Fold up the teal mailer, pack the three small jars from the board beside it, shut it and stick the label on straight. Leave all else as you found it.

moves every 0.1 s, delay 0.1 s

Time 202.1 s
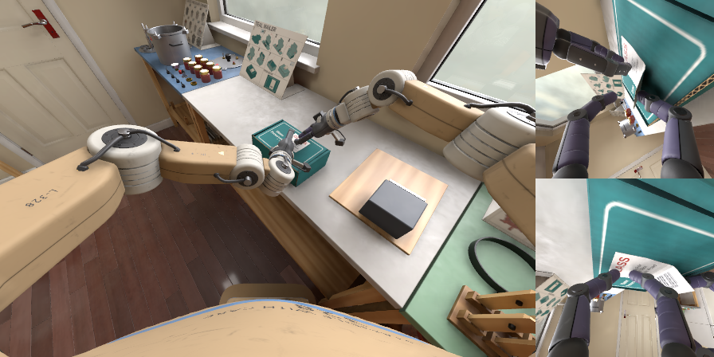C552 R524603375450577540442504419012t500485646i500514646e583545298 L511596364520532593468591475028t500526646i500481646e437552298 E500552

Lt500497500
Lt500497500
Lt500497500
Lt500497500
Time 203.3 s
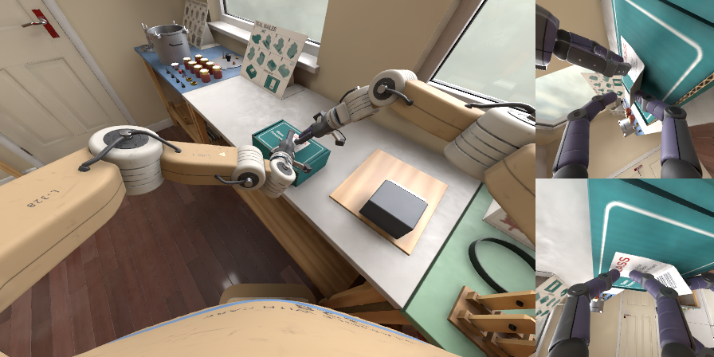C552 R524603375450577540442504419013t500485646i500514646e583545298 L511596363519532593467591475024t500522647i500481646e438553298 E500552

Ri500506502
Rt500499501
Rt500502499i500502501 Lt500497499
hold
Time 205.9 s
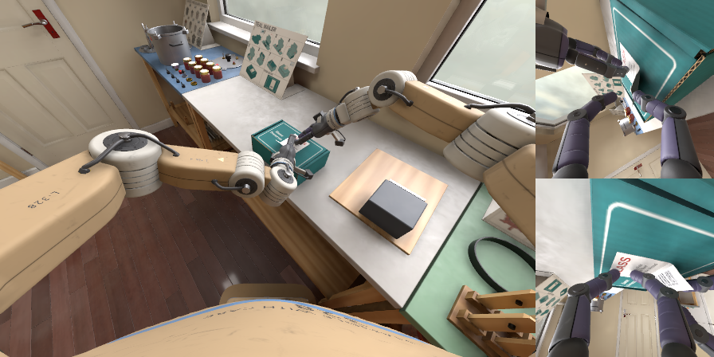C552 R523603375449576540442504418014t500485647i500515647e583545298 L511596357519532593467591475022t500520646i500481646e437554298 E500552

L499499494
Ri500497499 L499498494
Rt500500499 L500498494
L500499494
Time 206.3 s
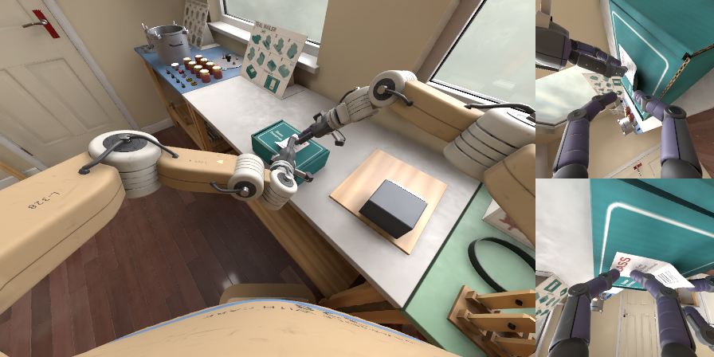C552 R523603375449576540442504418014t500485647i500515647e583545298 L511596355519532593467591475022t500520646i500481646e436555298 E500552

L500499494
L499499494
L499498494
hold
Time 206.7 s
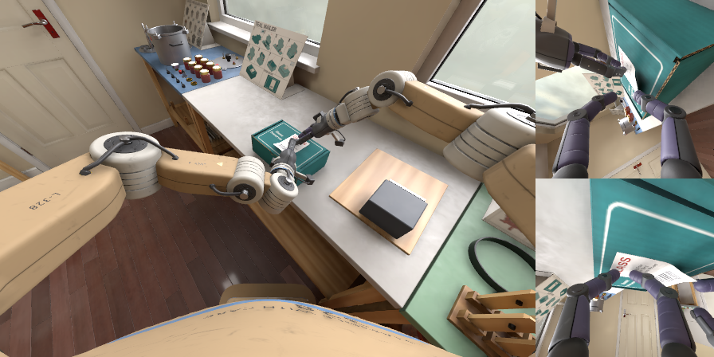C552 R523603375449576540442504418013t500485646i500514646e583545298 L511596353519532593467591475022t500520646i500481646e436555298 E500552

L500499498
hold
hold
R501498498t500500501 L483493486t500505500i500495500
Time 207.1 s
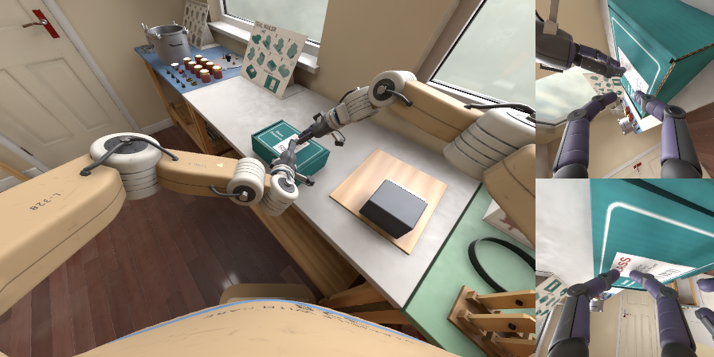C552 R523603375449576540442504418013t500485646i500514646e583545298 L511596352519532593467591475022t500520646i500481646e436556298 E500552

R497493496499500498500 L467488475t500508500i500491500
R473493488 L458484477
R453497481i500501501 L456482485t500504500
R464504485i500502500 L454480492
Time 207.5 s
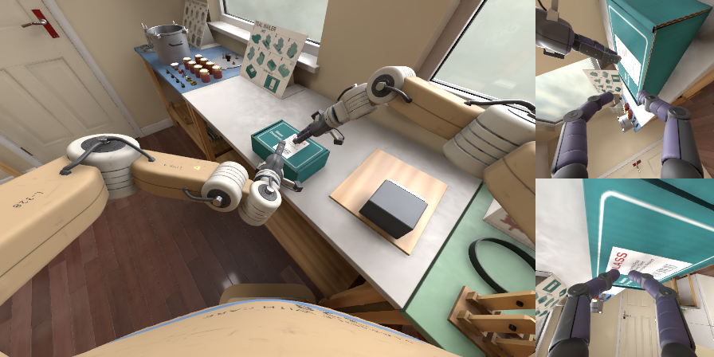C552 R519602373450577539442504418011t500485647i500513646e581544298 L500592344519532593467591475036t500527646i500474646e424556298 E500552

R487508494i500502500 L455479499
L455478502
L458480502
R501498498t500499500 L474487501
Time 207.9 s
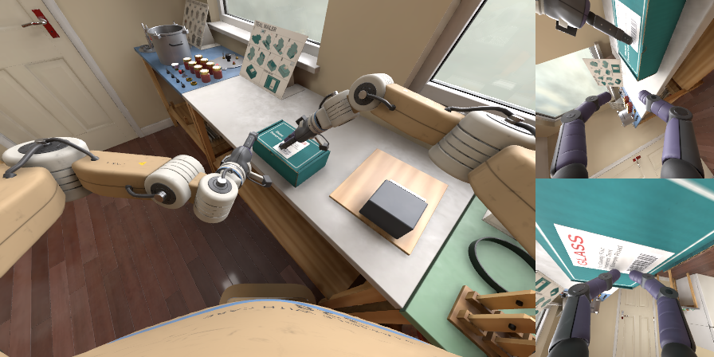C552 R510603370450577540442505418012t500485646i500514646e578547299 L481584343519532593467591475039t500528646i500472646e403556295 E500552

R503493495 L491494500
R513493484500500500500
R523497473
R518503478
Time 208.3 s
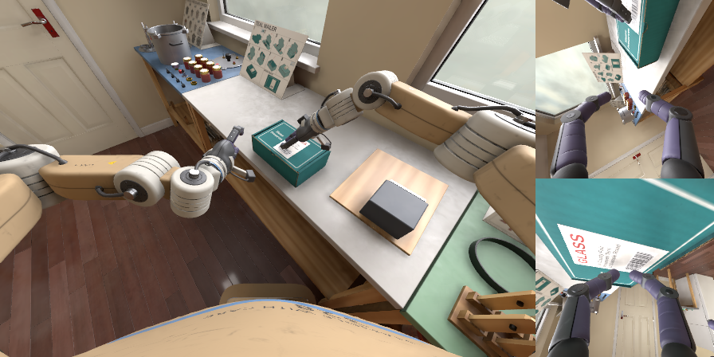C552 R513602367451578539442505419014t500484646i500514646e583547298 L474581344519532593468591475039t500528646i500472646e396556292 E500552

R507508491
R500506498
R499502499
R499497499
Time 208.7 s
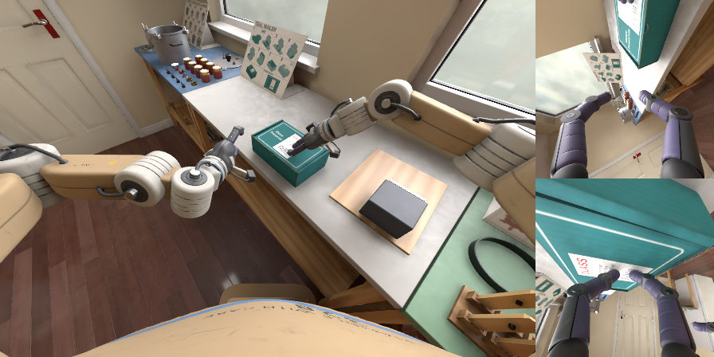C552 R517603362450577540442505419013t500485646i500514646e590549296 L474581344519532593467591475039t500528646i500472646e396556292 E500552

R503493501
R519492515t500501500
R534496526
R526502520
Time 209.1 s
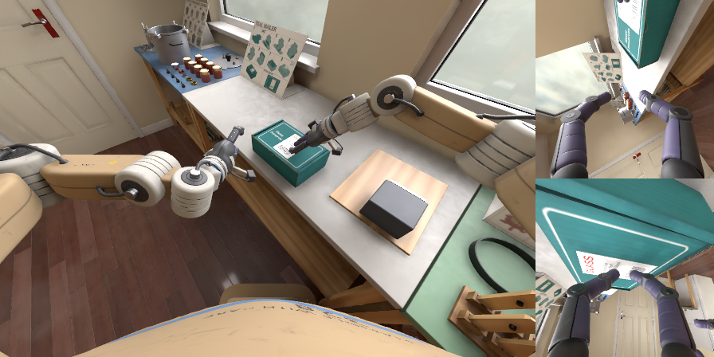C552 R520602365451578539442504418014t500485646i500515646e590547296 L474581344519532593468591475039t500528646i500472646e396556292 E500552

R509507506
R500505499
R499502498t500499500
R499498498
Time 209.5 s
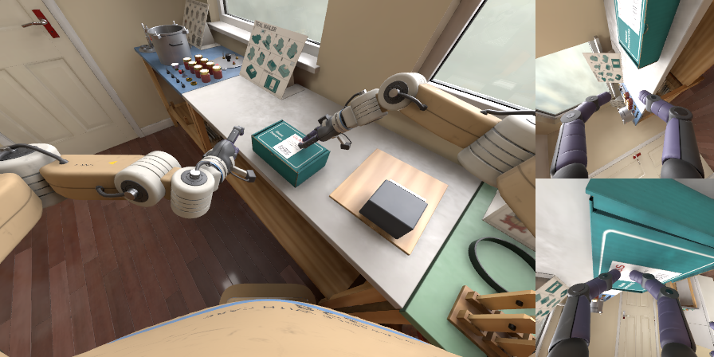C552 R527603370450577540442505418012t500486646i500514646e590547296 L474581344519532593467591475039t500528646i500472646e396556292 E500552

R497493500
R487493513
R478496524
R482503518
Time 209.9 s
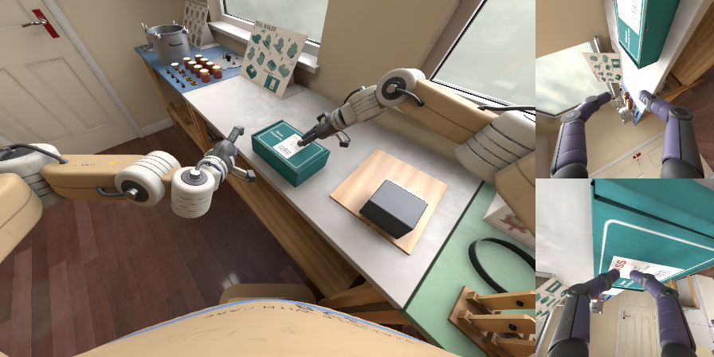C552 R524602373450577539442504418013t500485646i500515646e585545297 L474581344519532593467591475039t500528646i500472646e396556292 E500552

R493507506
hold
R502502497
R501494497
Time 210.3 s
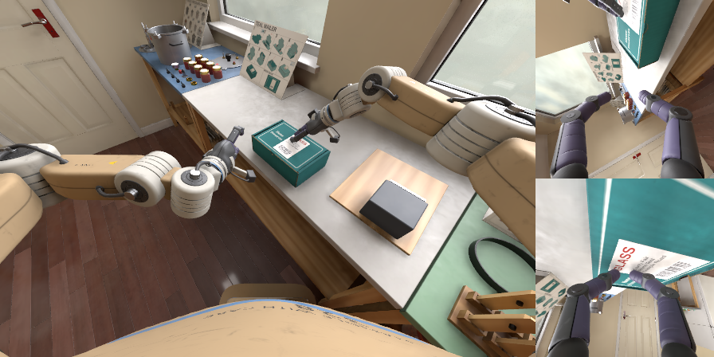C552 R520603378450577539443504418013t500485646i500514646e576543300 L474581344519532593468591475039t500528646i500472646e396556292 E500552

R503483495
R509466486
R518458472
R528464459
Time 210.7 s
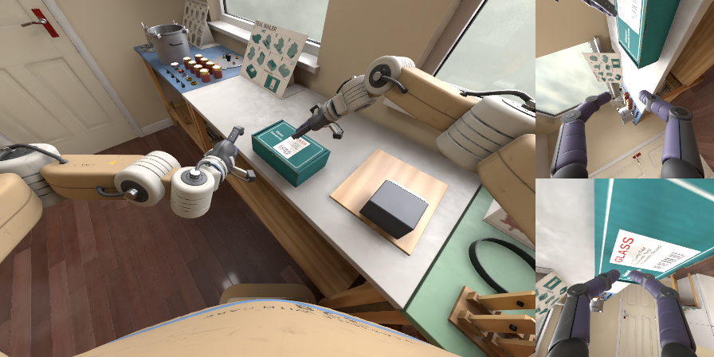C552 R522596376451577540442505419013t500485646i500515646e581540299 L474581343519532593468591475039t500528646i500472646e396556292 E500552

R533475452
R535481449
R535482448e547497470
R536481447e545493466
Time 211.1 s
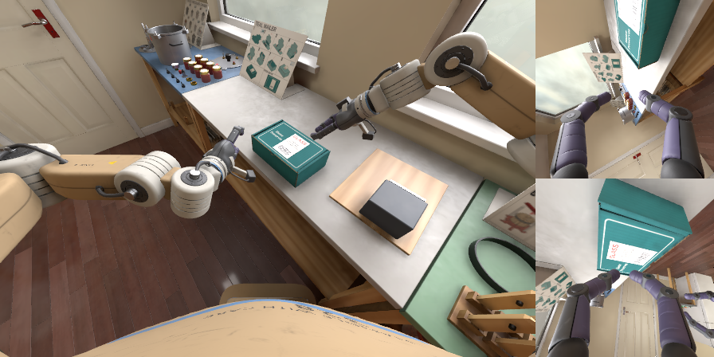C552 R535584358451577540442505419013t500485646i500515646e603540290 L474581344519532593467591475039t500528646i500472646e396556292 E500552

R533483451e539487466
R519490470e522490478
R506496488
hold
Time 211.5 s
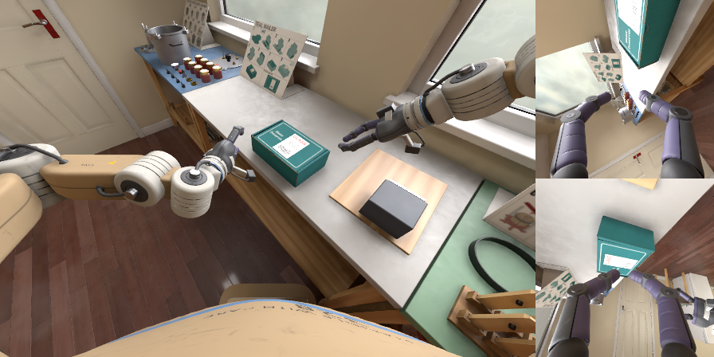C552 R548578340451577540442505419013t500485646i500515646e620536276 L474581344519532593467591475039t500528646i500472646e396556293 E500552

hold
hold
hold
hold
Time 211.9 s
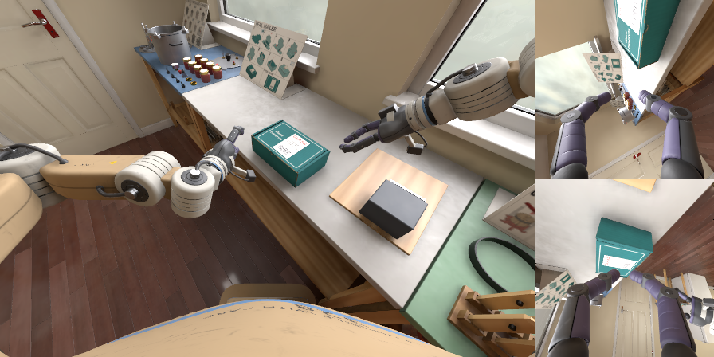C552 R548578339450577539442504418013t500485646i500515646e620536276 L474581344519532593467591475039t500528646i500472646e396556292 E500552

hold
hold
hold
hold
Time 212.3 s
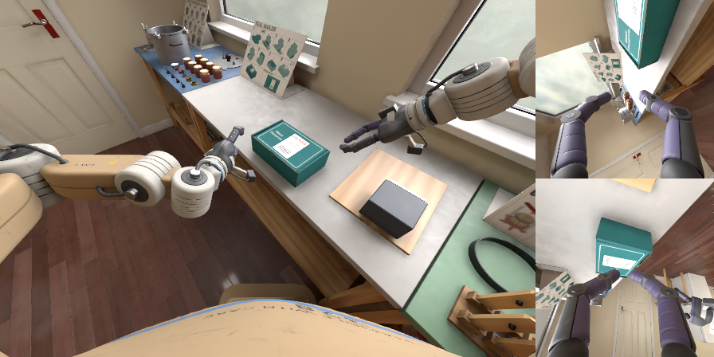C552 R548578339450577539442504418013t500485646i500515646e620536276 L474581344519532593467591475039t500528646i500472646e396556292 E500552

hold
hold
hold
hold
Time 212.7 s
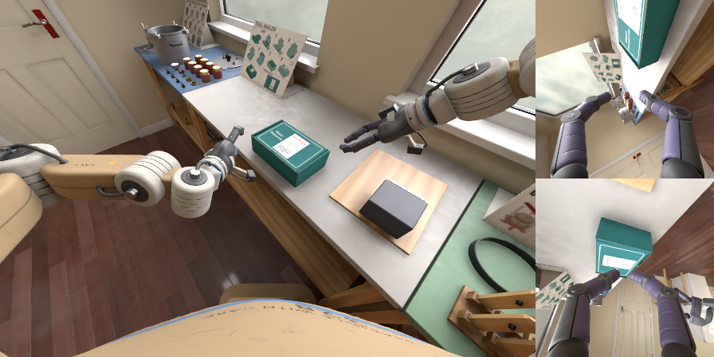C552 R548578339450577539442504418013t500485646i500515646e620536276 L474581344519532593467591475039t500528646i500472646e396556292 E500552

done
